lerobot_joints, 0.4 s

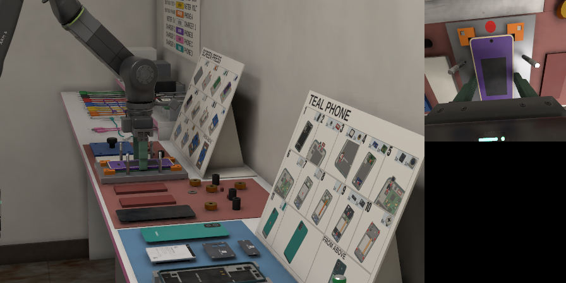R joints -13 38 96 0 46 14, 515 37 35, 0 0 -100, -1 -100 0, 74. Torso joints 354. Base. Camera 206 -1673 498, 27 93 -23, 96 -28 1
{"j1.pos": -12.9, "j2.pos": 37.7, "j3.pos": 95.7, "j4.pos": -0.2, "j5.pos": 46.5, "j6.pos": 13.8, "grip.pos": 68, "t1.pos": 354.1, "forward.pos": 0.0, "left.pos": 0.0, "turn_left.pos": 0.0}

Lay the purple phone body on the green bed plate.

{"j1.pos": -12.9, "j2.pos": 37.8, "j3.pos": 95.8, "j4.pos": -0.3, "j5.pos": 46.4, "j6.pos": 13.8, "grip.pos": 77, "t1.pos": 354.1, "forward.pos": 0.0, "left.pos": -0.1, "turn_left.pos": 0.0}
